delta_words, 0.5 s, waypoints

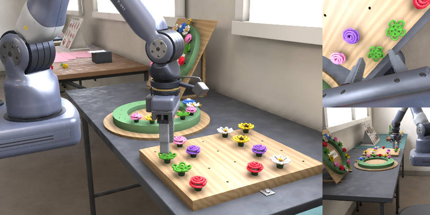R 7 320 779, 0 100 0, -19 0 -98, 56. Base. Camera 396, -1 29 96, 100 2 0

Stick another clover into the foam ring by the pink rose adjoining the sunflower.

R down 31 away 1 close 37 B500500500
